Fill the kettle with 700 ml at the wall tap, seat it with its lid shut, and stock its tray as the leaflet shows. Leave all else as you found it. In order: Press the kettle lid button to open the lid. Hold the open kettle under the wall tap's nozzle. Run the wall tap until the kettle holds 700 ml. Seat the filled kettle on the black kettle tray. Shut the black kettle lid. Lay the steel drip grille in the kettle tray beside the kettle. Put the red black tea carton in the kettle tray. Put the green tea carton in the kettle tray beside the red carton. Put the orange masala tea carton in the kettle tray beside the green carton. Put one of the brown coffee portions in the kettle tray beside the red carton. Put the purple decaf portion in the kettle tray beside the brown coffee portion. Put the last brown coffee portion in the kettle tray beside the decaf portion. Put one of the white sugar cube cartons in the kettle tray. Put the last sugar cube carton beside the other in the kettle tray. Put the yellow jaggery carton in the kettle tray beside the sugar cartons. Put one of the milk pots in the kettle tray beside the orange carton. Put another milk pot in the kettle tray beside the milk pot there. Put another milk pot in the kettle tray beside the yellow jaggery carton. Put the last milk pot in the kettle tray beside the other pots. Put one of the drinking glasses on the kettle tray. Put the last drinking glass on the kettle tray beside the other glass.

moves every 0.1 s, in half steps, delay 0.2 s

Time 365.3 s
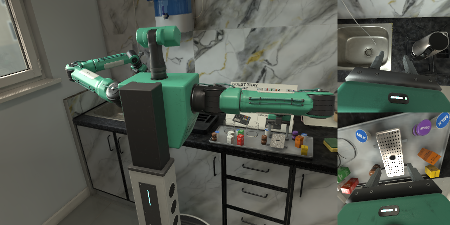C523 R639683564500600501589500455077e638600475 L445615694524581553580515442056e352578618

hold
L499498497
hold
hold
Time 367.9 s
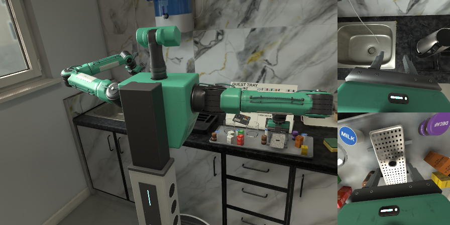C523 R639695564500600499589499455077e639602479 L438615694523581553580515442056e348582614

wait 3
R499498497500500500492
hold
hold
R500476500
R500450500
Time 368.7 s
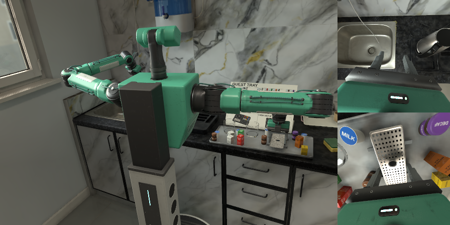C523 R639695564500600499589500455071e639602479 L438615694523581553580515442056e348582614

R498418499
R494398500500498500500
R475398510500492500500
R455414526500484500500
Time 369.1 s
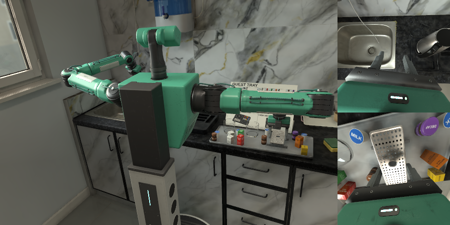C523 R639688564500600499589500455071e638601476 L438615694523581553580515442056e348582614

R429448543500474500500
R411484553499468502500e521504567
R401504558499464502500e522504582
R399506557500464500500 L499498497
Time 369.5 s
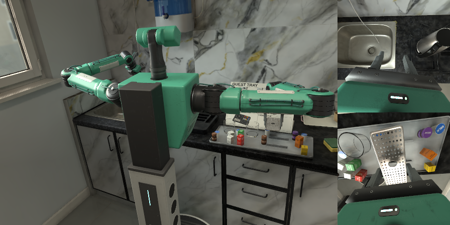C523 R630668569501600500594499465071e639600478 L438615694523581553580515442056e348582614

R399506555500464500500
R399506555500464500500
R399508557502464501500
R401508558502466501500e498510612
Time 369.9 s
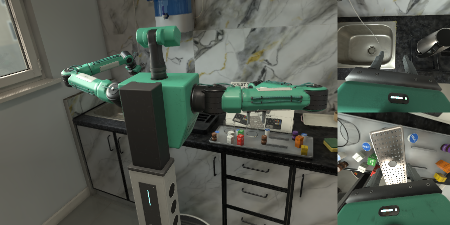C523 R612669580500600499599499487071e642601496 L438616694523581553580515442056e348582614

R401508556501466503500
R399506555499464502500
R401506556500464500500
R401506556502464501500e469510616
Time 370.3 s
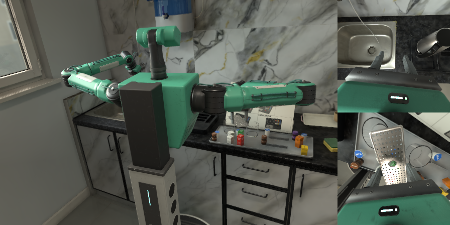C523 R589671594500600499599500516071e642604519 L438615694523581553580515442056e348582614

R399506555502464501500
R401506556502466501500
R403506557500466500500
R404506555500464500500
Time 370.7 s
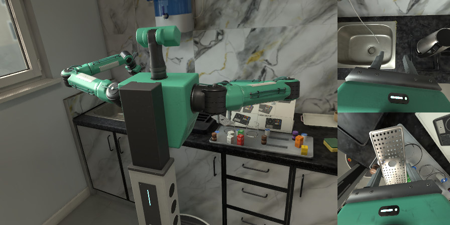C523 R568673606500600500591500542071e636606543 L438615694523581553580515442056e348582614

R399506555502464501500e431508603
R402506554502466501500e428504595
R404506555502466501500e427506586
R401508556501466503500e420512582
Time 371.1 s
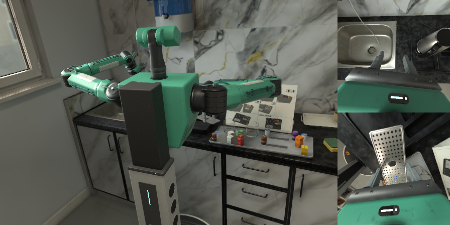C523 R550675616501600499579500561071e623609566 L437616694523581553580515442056e347582614

R404506555499470502500e415510576
R404506555500474500500e410506572
R405506557502478501500
R404506559502482501500
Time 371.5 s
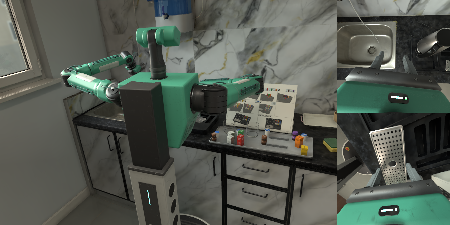C523 R527677630500600499560501580071e606611583 L437616694523581553580515442056e347582614

R407504558502488501500
R407506558502494501500
R408508561e394508541
R411512558e392506536
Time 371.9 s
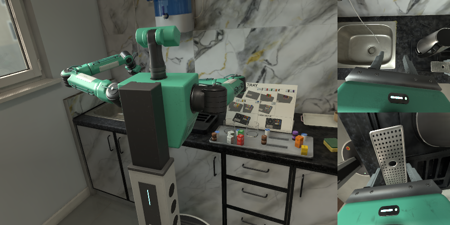C523 R507678643500600499549501587071e586612596 L437616694523581553580515442056e348582614

R439524540
R467532520
R494524506
hold
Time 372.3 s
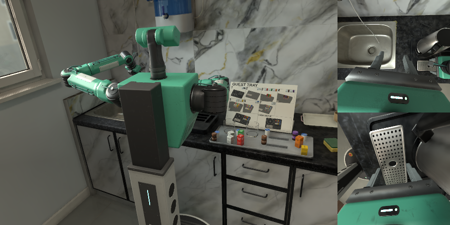C523 R490681654500600499548501588071e566614603 L437616694523581553580515442056e348582614

hold
hold
hold
R501498498
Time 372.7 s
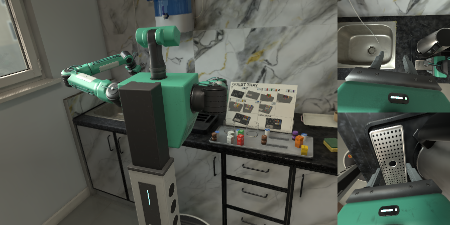C523 R488685655500600500548500588071e564616603 L438615694523581553580515442056e348582614

hold
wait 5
R503498497
hold
hold
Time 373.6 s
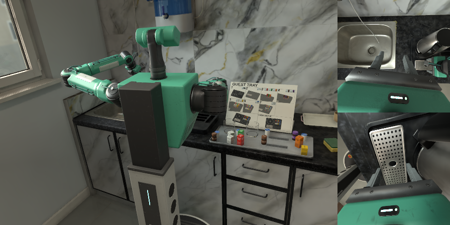C523 R488685655500600500548500588071e564616603 L437616694523581553580515442056e348582614

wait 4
R506504496501500498500
R510510495499498497500
R512516496499498497500
R512516496499500497500
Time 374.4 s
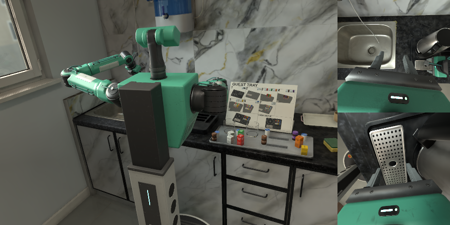C523 R488686655500600500548500588071e564616603 L437616694523581553580515442056e348582614

R508514494499500497500
R505508493
R501506492
R500506494
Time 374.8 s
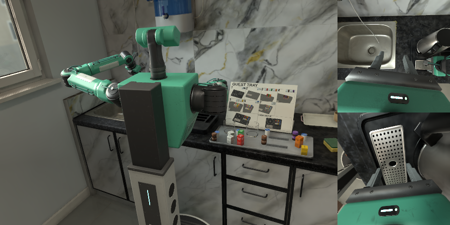C523 R491689655502600498548500588071e564618603 L437616694523581553580515442056e348582614

R499502497
R497500501
R496498501
R496498501
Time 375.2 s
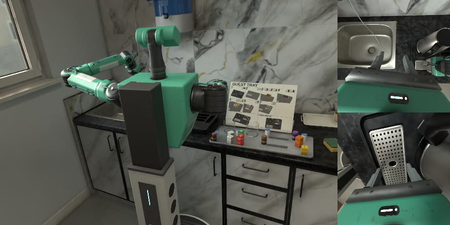C523 R490691654503600498548500588071e564619603 L437616694523581553580515442056e348582614

hold
R501498498501500503500
R501498498503500503500
R501498496501500503510
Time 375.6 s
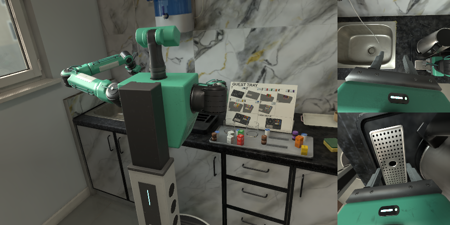C523 R490691655503600498548500588071e563619603 L437615694523581553580515442056e348582614

R501498496500500500503
hold
hold
hold
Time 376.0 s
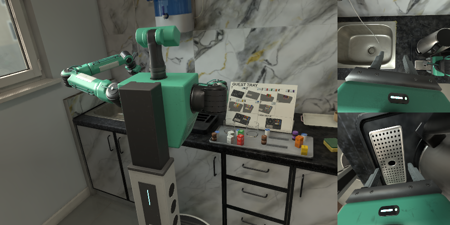C523 R490691655502600499548500588079e564619603 L437616695523581553580515442056e348582614

R503498499
hold
hold
hold
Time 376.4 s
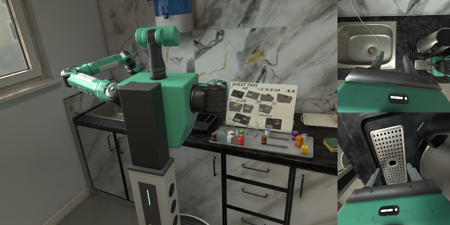C523 R490691655502600499548500588074e564619603 L437615694523581553580515442056e348582614

R501476496
R505454493
R527440478e540468495
R553440459e571466485
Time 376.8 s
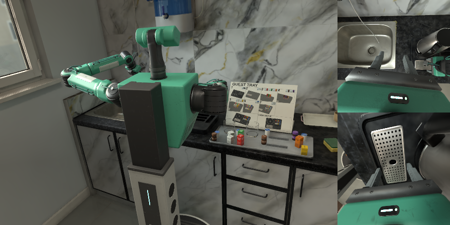C523 R490688655502600499548500588074e564619603 L437616694523581553580515442056e348582614

R578456443e592474474
R587476434500502500500e600484464
R590488428500504500500e598492457
R590490426500506500500e597494450
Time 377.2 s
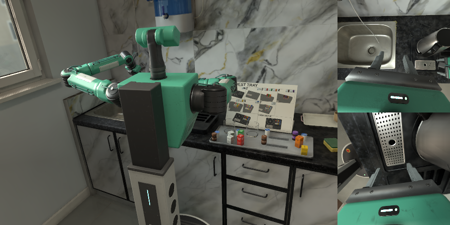C523 R499678648502600499548500588074e578612600 L437616694523581553580515442056e348582614

R588492425500508500500e595496443
R586494425499510502472e590494439
R587496423497510501500
R589496423498510499500
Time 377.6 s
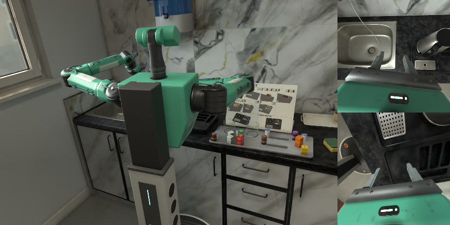C523 R520676631501600500552499585074e598610589 L437615694523581553580515442056e347582614

R590496422500510500500
R587496423500510500500
R587494423500512500500
R585494422498510499500e569486403
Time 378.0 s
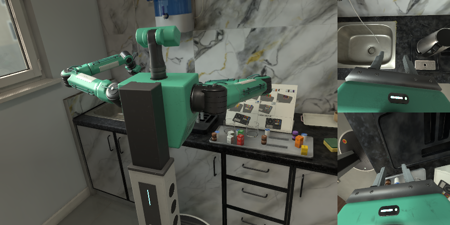C523 R538675616500600500558500581046e617609574 L437616694523581553580515442056e347582614

R587494423498510499500e565482396
R587494423500510500500
R587494423500510500500
R587494423500510500500
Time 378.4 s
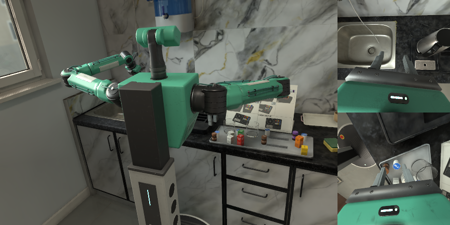C523 R556674600500600500564500577046e631607553 L437616694523581553580515442056e347582614

R586494425500512500500
R586496425498512499500
R586498425498510499500
R579502428500508500500
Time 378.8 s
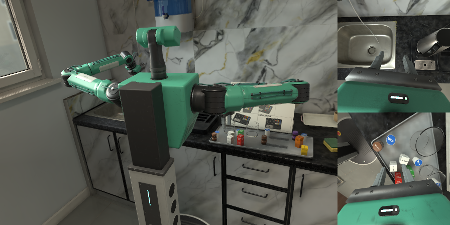C523 R571673586500600500569500572046e641605526 L438615694523581553580515442056e347582614

R557516448500506500500
R532528471
R512522490499502497500e499496496
R503508499e502494505
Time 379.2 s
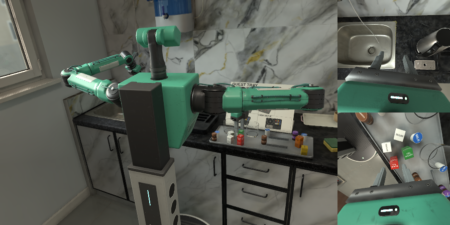C523 R588675572499600500574500568046e643603500 L438615694523581553580515442056e348582614

hold
hold
hold
hold
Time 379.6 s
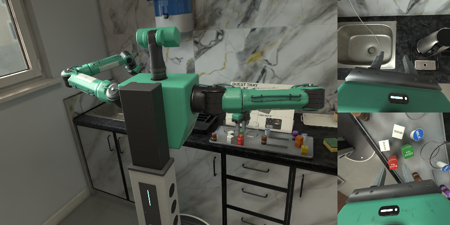C523 R589677572500600500574500567046e643603499 L438616695523581553580515442056e348583614

hold
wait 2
R498500499
hold
hold
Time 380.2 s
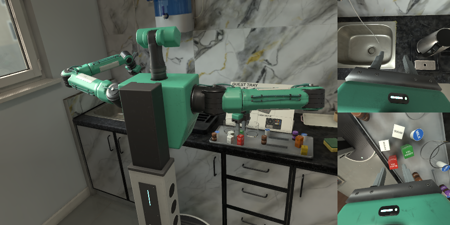C523 R589677572501600500574500567046e643603499 L438615694523581553580515442056e348583614

hold
R499498497
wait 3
R498512499
R496526499501502503500
R496534499
